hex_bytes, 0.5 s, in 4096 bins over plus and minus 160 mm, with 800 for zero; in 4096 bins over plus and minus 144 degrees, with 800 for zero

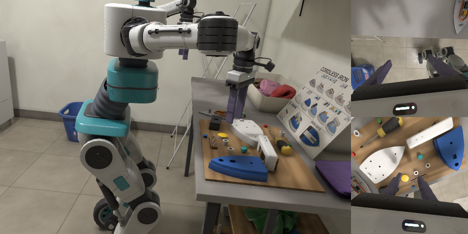R 240 344 942, 0 100 1, -60 1 -80, 58. L 63 240 1530, 0 100 0, 14 0 -99, 128. Base. Camera 451, 4 36 93, 100 -10 0

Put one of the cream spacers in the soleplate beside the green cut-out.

A06B6E9D57FE7FE8868CD800800800800800800000800800800
